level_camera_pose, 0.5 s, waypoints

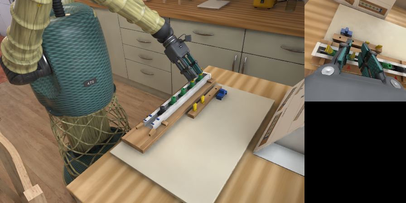R 133 468 820, 55 71 -44, -63 0 -78, 28. Base. Camera 587, -5 59 81, 100 8 0
R533617455555571456437500422028 B500500500

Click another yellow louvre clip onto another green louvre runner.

R534610453561571466451500413028
